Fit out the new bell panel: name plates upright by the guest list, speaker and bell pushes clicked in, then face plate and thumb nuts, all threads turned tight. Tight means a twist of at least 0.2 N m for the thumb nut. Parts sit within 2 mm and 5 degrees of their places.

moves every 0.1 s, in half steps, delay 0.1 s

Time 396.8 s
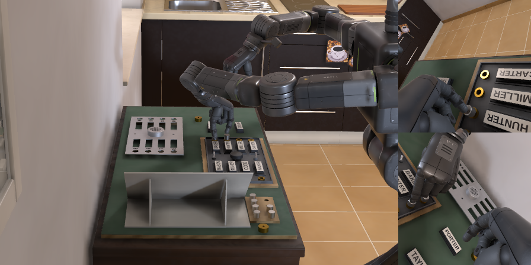C522 R533664764500600500411499454035t515512625i515581626m506544574r490540566l479539559e612618828 L519686722500600501432501427024t515480624i515426625m506457574r490460566l478461560e553631651

L498532494
hold
hold
hold
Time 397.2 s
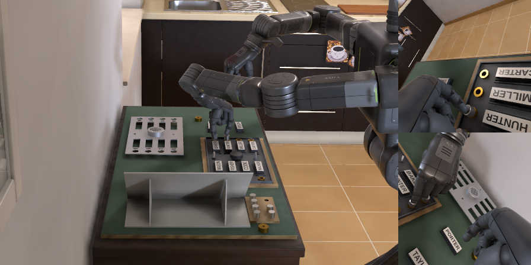C522 R533664764499600500411499454035t515512625i515581626m506544574r490540566l479539559e612618828 L520686722501600503431503427024t515480624i515427625m506457574r490460566l478461560e554632653

L498506494
L500486494
L502468494496500504500i500499501
L507452486498502504500e491468475
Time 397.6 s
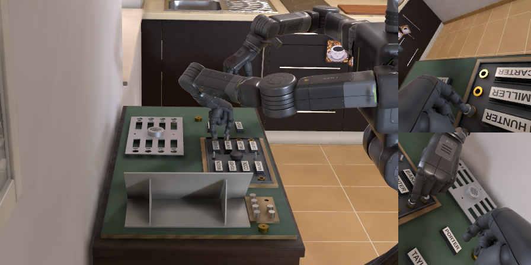C522 R533664764500600500411499454035t515512625i515581626m506544574r490540566l479539559e612618828 L519685721501600501432501427024t515480624i515425625m506457574r490460566l478461560e553632652

L519446451500506502500i500501500e488468435
L529448409500510500500
L535464378500512500500
L540482364500512500500
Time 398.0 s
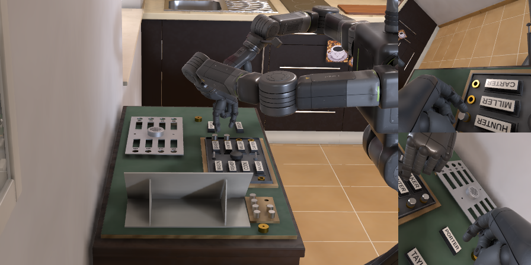C522 R533664764499600500411499454035t515512625i515581626m506544574r490540566l479539559e612618828 L522676710500600501428500430024t515480624i515426626m506457574r490460566l478461560e551627639

L542496356500512500500e524502365
L544500358500512498500e533500374
L544498356500512498500e543498378
L544500356500514498500e550502387
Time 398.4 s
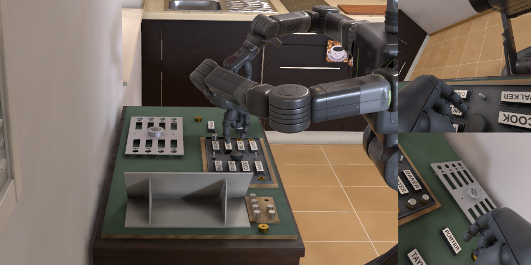C522 R533664764500600500411499454035t515512625i515581626m506544574r490540566l479539559e612618828 L530675683499600501423500436024t515480624i515426626m506457574r490460566l478461560e555626613

L542500356500514500500e556498395
L542500356498512498500e561500403
L542500358498512498500e567496410
L542500358500512498500e571492416
